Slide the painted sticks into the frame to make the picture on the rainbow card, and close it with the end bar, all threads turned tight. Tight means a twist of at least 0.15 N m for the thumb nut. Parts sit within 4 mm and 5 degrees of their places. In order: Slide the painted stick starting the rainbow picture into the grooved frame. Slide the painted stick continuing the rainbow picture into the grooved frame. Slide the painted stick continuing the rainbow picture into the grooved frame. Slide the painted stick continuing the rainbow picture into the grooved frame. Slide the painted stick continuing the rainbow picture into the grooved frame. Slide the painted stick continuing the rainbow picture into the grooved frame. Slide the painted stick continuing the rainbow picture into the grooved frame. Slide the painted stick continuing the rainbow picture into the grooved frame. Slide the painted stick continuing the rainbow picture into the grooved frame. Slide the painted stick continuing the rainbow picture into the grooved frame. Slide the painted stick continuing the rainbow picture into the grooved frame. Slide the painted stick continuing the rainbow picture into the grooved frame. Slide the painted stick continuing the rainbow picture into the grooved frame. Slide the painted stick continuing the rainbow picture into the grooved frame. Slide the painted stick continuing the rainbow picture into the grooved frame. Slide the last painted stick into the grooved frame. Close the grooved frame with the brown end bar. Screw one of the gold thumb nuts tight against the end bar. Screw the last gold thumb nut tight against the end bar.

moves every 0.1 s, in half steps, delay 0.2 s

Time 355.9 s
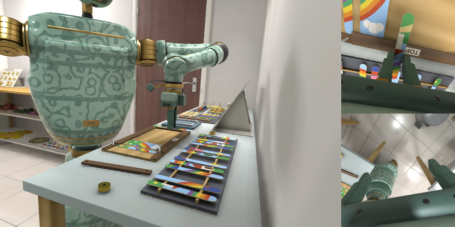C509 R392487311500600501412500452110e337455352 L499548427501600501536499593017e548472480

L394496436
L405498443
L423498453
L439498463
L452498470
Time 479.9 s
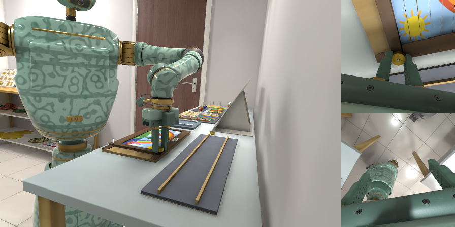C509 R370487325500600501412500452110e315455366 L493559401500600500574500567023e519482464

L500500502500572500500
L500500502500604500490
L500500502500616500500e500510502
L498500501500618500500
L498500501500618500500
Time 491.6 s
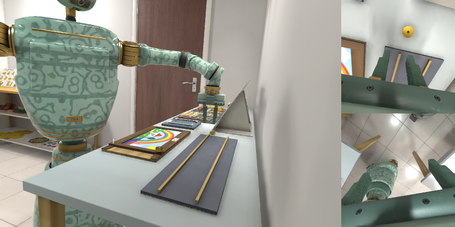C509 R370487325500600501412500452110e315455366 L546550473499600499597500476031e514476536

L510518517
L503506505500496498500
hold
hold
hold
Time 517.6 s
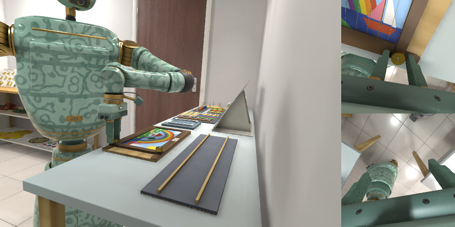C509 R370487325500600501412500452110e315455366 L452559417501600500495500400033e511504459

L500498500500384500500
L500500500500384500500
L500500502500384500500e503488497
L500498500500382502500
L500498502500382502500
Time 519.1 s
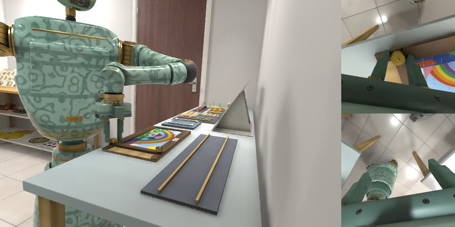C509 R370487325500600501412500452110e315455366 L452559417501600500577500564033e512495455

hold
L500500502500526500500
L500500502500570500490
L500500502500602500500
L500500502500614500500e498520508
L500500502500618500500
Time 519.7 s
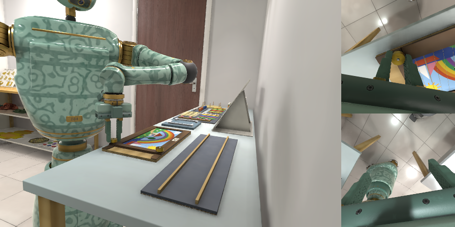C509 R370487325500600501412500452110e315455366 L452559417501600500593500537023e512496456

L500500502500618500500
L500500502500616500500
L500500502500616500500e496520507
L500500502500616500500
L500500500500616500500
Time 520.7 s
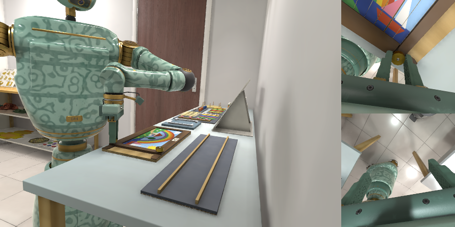C509 R370487325500600501412500452110e315455366 L452559417500600500494500400023e511504459

L500500502500616500500
L500500500500618500500
L500500500500618500500
L500500500500616500500e492522508
L500500500500616500500
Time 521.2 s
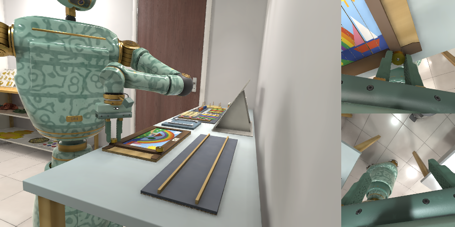C509 R370487325500600501412500452110e315455366 L452559417500600500410500456023e510509460

L500500502500616500500
L500500502500616500500
L500500502500618500500e490526508
L500500502500618500500
L498500500500616502500
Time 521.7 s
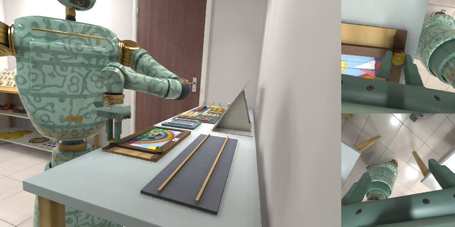C509 R370487325500600501412500452110e315455366 L452559417501600500417500556023e508514462

L498500500500616502500
L498500500500592500500e488522507
L498500500500546500500
hold
hold
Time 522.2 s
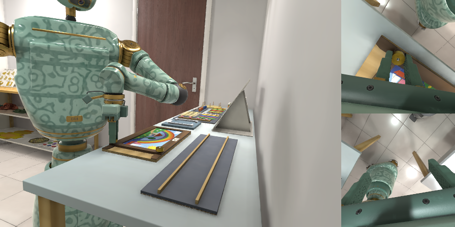C509 R370487325500600501412500452110e315455366 L452559417501600500502500600023e505520464

L500500502500500500510
L500498502500492500500
L500498502500452500500
L500498500500410500500
L500500500500388500500
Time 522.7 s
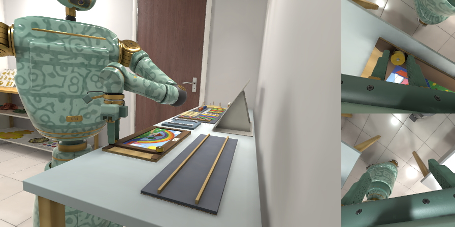C509 R370487325500600501412500452110e315455366 L452559417501600501502499600033e505519463

L500500500500384500500e509482496
L500498502500384500500
L500498502500384500500
L500498500498384500500
L500500500498382500500e507486496
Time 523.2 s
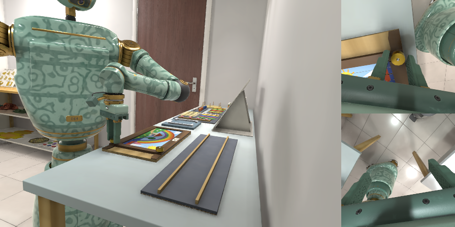C509 R370487325500600501412500452110e315455366 L452559417500600501423500564033e507515462

L500500502500382500500
L500500502500384500500
L500498500500384500500
L500498500500384500500e505484495
L500498500500384500500
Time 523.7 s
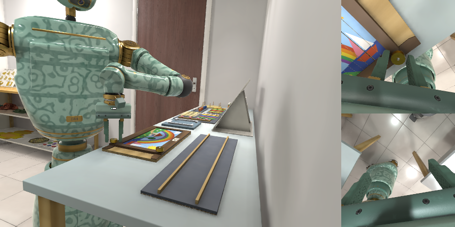C509 R370487325500600501412500452110e315455366 L452559417501600500411500455033e510508460

L500500502500384500500
L500500500500384500500
L500498502502382500500e503486495
L500498502500382500500
L500500502500384500500
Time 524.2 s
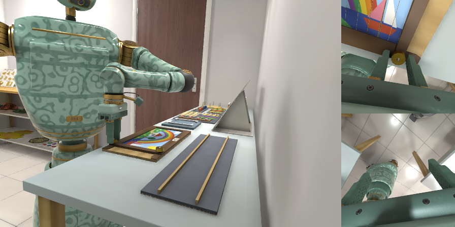C509 R370487325500600501412500452110e315455366 L452559417501600500485500401033e511504459

L500500500500384500500
L500498500500384500500
L498498500500384500500e503488497
L498498501500382500500
L500500502500382500500
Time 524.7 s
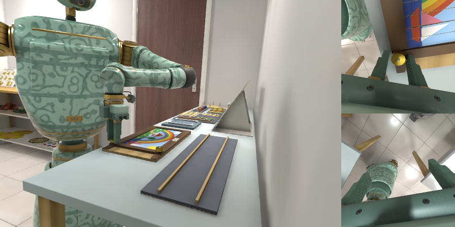C509 R370487325500600501412500452110e315455366 L452559417501600500585499447033e512499457

L500498500500384500500
L500498500500384500500
L500498502500392500500e502492499
L500500502500430500500
hold
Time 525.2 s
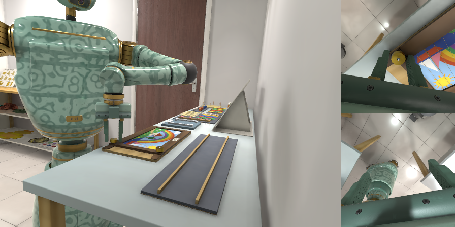C509 R370487325500600501412500452110e315455366 L452559417501600500592499538033e512495455

hold
hold
L500500500500500500480
L500502500500508500500
L500502500500546500500
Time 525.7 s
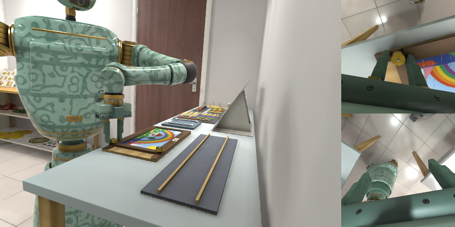C509 R370487325500600501412500452110e315455366 L452559417501600500576499565031e512496455

L500500500500588500500
L500500502500610502500
L500500502500616502500
L500500500500616500500
L500500500500616500500e496522507
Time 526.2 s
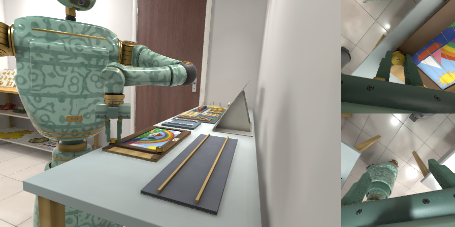C509 R370487325500600501412500452110e315455366 L452559417500600500600500508023e512497456

L500500500500614500500
L500500502500614500500
L498500501500616500500
L498500501500616500500
L498500501500616502500
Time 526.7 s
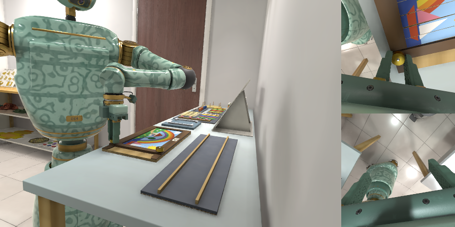C509 R370487325500600501412500452110e315455366 L452559417501600500557500418023e512501458

L498500501500614502500e496522509
L500500502500614500500
L500500502500616500500
L500500502500616500500
L500500502500614500500e492522506
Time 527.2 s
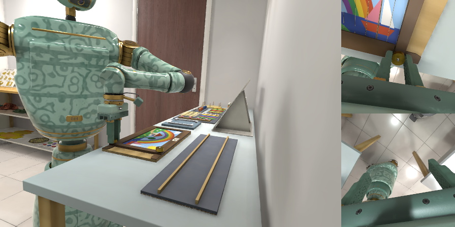C509 R370487325500600501412500452110e315455366 L452559417500600500449500414023e511506459

L500500502500614500500
L500500502500614500500
L500500500500604500500
L500500500500590500500
L500500500500572500500
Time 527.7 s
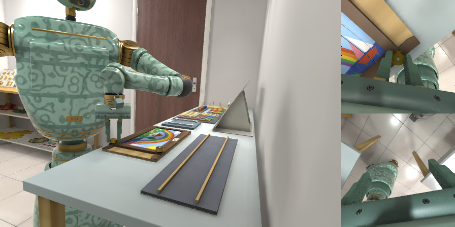C509 R370487325500600501412500452110e315455366 L452560417501600500400501498023e509511461

L500500502500556500500e495516505
L500500502500532500500
L500500502500514500500
hold
hold
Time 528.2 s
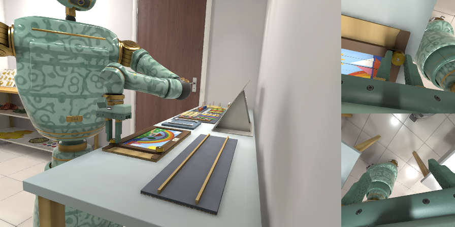C509 R370487325500600501412500452110e315455366 L452560417501600500407500536023e508513461

hold
hold
L500502500
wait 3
L500504500500524500500
L500504500500544500500
L500504502500536500500
L500504502500518500500
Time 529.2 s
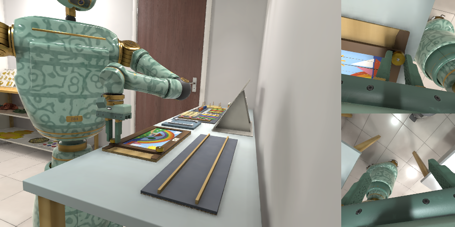C509 R370487325500600501412500452110e315455366 L452560417500600500411500546023e508513462

hold
hold
L500504500500502500531
hold
L500502500
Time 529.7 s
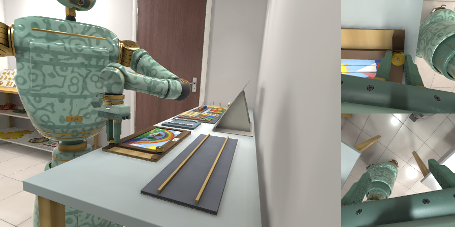C509 R370487325500600501412500452110e315455366 L452560417501600500417500555024e508514462

hold
L500492502
L501470502
L505444503
L516422510
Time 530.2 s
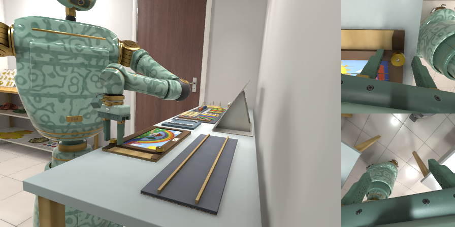C509 R370487325500600501412500452110e315455366 L452559417500600500417500556055e508512461

L529412517
L536420521
L536434523
L532450520
L527460517
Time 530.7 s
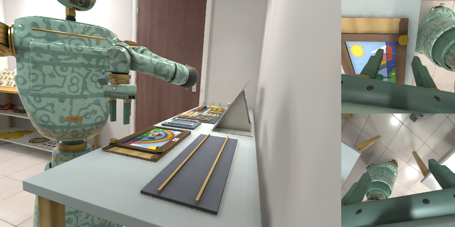C509 R370487325500600501412500452110e315455366 L458539420500600500417500556055e517496463

L516478510
L507492506
hold
hold
hold
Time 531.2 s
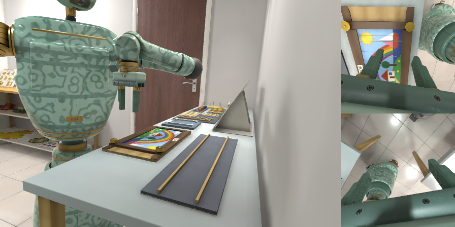C509 R370487325500600501412500452110e315455366 L463533423500600500417500556055e519491467

hold
hold
hold
hold
hold
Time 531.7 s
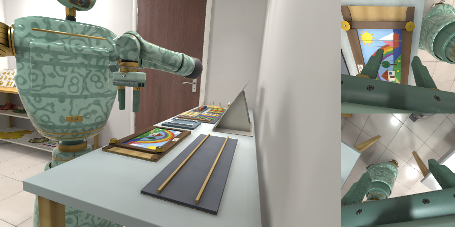C509 R370487325500600501412500452110e315455366 L463533423500600500417500556055e519491467

hold
hold
hold
hold
hold
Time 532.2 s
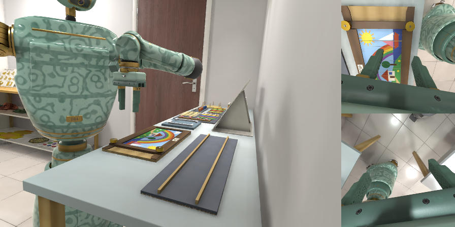C509 R370487325500600501412500452110e315455366 L463533423500600500417500556055e519491467

done
